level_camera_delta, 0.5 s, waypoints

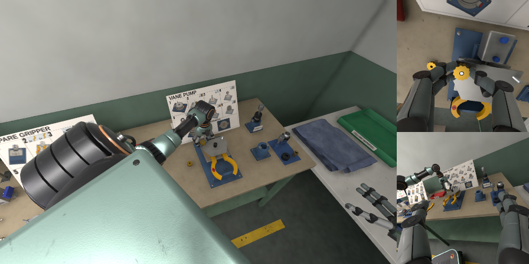R 514 554 177, -56 16 81, 80 33 50, 126, tips 0 -75 146, 12 74 147, -12 74 147. L 24 732 527, 0 100 0, 89 0 45, 20, tips 0 18 144, 12 -18 145, -12 -19 145. Base. Head 46 51. Camera 1701, 0 77 63, 100 0 0

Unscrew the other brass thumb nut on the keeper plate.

R500500500500500500500 L499500499500475500493t500501500i500499500m500499500 B500500500
